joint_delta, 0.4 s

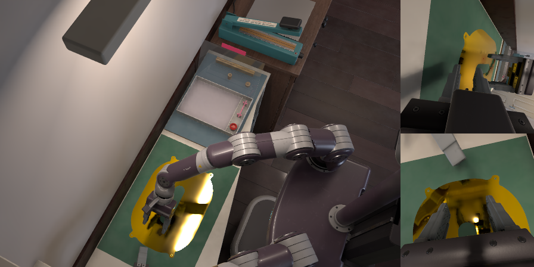R joints -35 65 8 55 -131 -41 -89, 507 258 54, 0 60 -80, 100 -1 0, 65. L joints 44 76 -12 79 -123 -75 112, 503 366 44, 36 -77 -52, 0 -56 83, 26. Torso joints 623. Base. Camera 249 422 1419, 18 -37 -91, -91 -42 0

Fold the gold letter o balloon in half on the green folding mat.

R486523506487514518493529 L503511501489494496497500 B500500500
